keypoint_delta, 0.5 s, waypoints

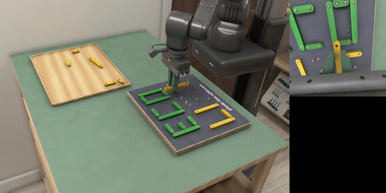R 117 585 869, 0 100 0, -43 -1 90, 13. Base. Camera 654, 2 59 81, 100 -3 0

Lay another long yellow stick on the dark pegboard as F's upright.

R578513458497501512506501488 B500500500
